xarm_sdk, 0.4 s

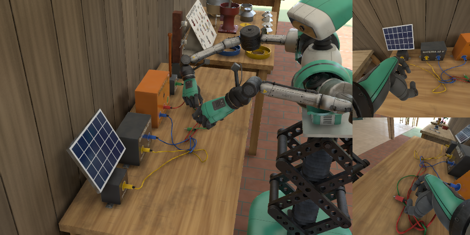R 513 -38 870, -42 -3 -91, -4 100 -1, 15, tips 17 26 107, 17 68 108, 7 44 75, -10 40 66, -21 39 60. L 418 396 1076, 17 -39 -91, -91 -43 1, 15, tips 17 -26 107, 17 -68 107, 6 -43 74, -10 -40 66, -21 -39 60. Base. Camera 262 1528 1807, 19 -82 -53, -97 -23 0
right.set_servo_cartesian([513.4, -37.6, 869.8, -179.5, -25.0, -177.6])
right.set_gripper_position(133)
right.move_thumb(17.0, 26.0, 106.5)
right.move_index(17.4, 68.4, 107.8)
right.move_middle(6.6, 43.6, 74.6)
right.move_ring(-10.0, 40.1, 66.1)
right.move_little(-21.1, 38.7, 59.7)
left.set_servo_cartesian([418.4, 396.5, 1076.1, 179.2, -25.1, -64.5])
left.set_gripper_position(132)
left.move_thumb(16.9, -25.9, 106.8)
left.move_index(17.4, -68.4, 107.4)
left.move_middle(5.8, -43.3, 74.5)
left.move_ring(-9.7, -40.2, 65.9)
left.move_little(-21.4, -39.3, 60.0)
base.move(0.0, 0.0, 0.0)

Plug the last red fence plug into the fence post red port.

right.set_servo_cartesian([486.9, -46.0, 833.0, -179.5, -25.0, -179.2])
right.set_gripper_position(137)
right.move_thumb(16.9, 25.9, 106.5)
right.move_index(17.4, 68.3, 107.8)
right.move_ring(-10.4, 40.7, 65.2)
right.move_little(-20.8, 38.7, 59.7)
left.set_servo_cartesian([418.2, 396.0, 1076.4, 179.3, -25.1, -64.5])
left.set_gripper_position(130)
left.move_thumb(16.9, -25.8, 106.8)
left.move_index(17.3, -68.4, 107.3)
left.move_ring(-9.7, -40.7, 65.6)
left.move_little(-21.7, -39.4, 59.5)
base.move(0.0, -0.1, 0.0)
